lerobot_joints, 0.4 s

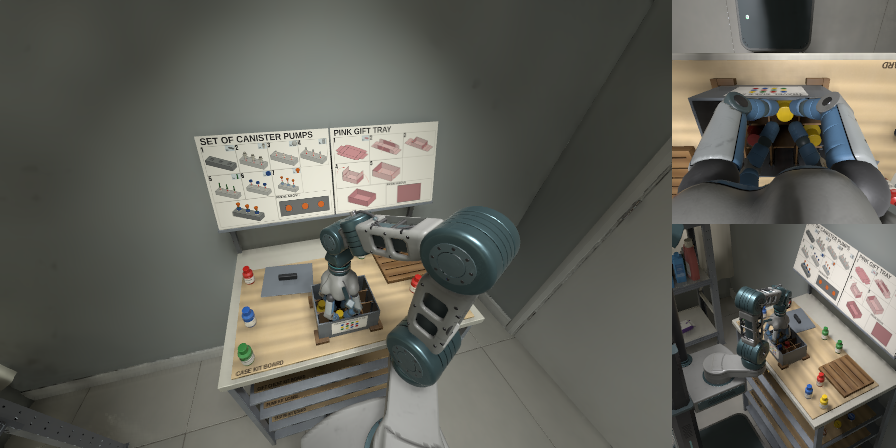R joints 30 -57 -8 133 -8 60 -12, 394 47 99, -12 1 -99, 69 72 -7, 26, tips 0 -23 157, 23 0 157, 0 23 157, -23 0 157. Torso joints 578. Base. Camera 25 144 704, 78 -18 -60, -22 -97 0
{"j1.pos": 29.8, "j2.pos": -57.3, "j3.pos": -7.8, "j4.pos": 133.0, "j5.pos": -7.5, "j6.pos": 60.3, "j7.pos": -11.8, "grip.pos": 16, "thumb_x.pos": 0.0, "thumb_y.pos": -22.5, "thumb_z.pos": 156.8, "index_x.pos": 23.3, "index_y.pos": 0.0, "index_z.pos": 157.2, "middle_x.pos": 0.0, "middle_y.pos": 22.7, "middle_z.pos": 157.1, "ring_x.pos": -22.9, "ring_y.pos": 0.0, "ring_z.pos": 156.9, "t1.pos": 577.6, "forward.pos": 0.0, "left.pos": 0.0, "turn_left.pos": 0.0}

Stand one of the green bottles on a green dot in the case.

{"j1.pos": 29.8, "j2.pos": -54.9, "j3.pos": -7.5, "j4.pos": 125.9, "j5.pos": -6.8, "j6.pos": 66.0, "j7.pos": -14.6, "grip.pos": 18, "thumb_x.pos": 0.0, "thumb_y.pos": -23.3, "thumb_z.pos": 156.8, "index_x.pos": 24.3, "index_y.pos": 0.0, "index_z.pos": 157.3, "middle_x.pos": 0.0, "middle_y.pos": 23.7, "middle_z.pos": 157.1, "ring_x.pos": -24.0, "ring_y.pos": 0.0, "ring_z.pos": 156.9, "t1.pos": 577.6, "forward.pos": 0.0, "left.pos": 0.0, "turn_left.pos": 0.0}
